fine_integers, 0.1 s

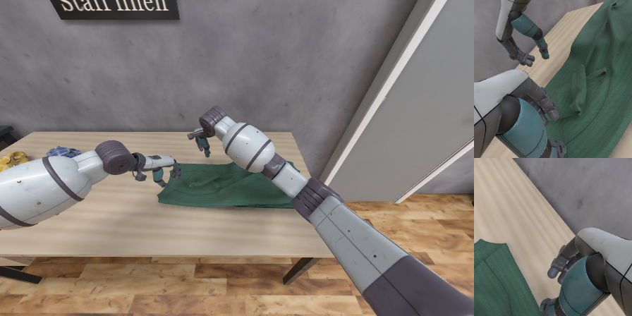R 813 165 927, -1 -1 -100, 85 52 -1, 36, tips 21 30 153, 30 86 154, 6 86 154. L 643 295 902, 1 -1 -100, -86 51 -1, 36, tips 21 -30 153, 30 -86 154, 6 -86 154. Base. Head 0 43. Camera 197 0 1452, 73 0 -68, 0 -100 0
81317,16502,92750,-15362,-27379,130,3613,2127,2986,15330,2975,8632,15427,569,8646,15449,64294,29473,90154,-15469,27303,-140,3616,2123,-2970,15346,3004,-8614,15445,569,-8637,15437,0,0,0,4,7504

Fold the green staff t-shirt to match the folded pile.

81944,20914,91141,-15461,-27391,-19,3615,2141,2973,15330,2976,8588,15426,571,8652,15446,63902,31398,89167,-15399,27383,-241,3627,2123,-3042,15321,3014,-8553,15453,572,-8644,15433,-8,3,0,4,7492
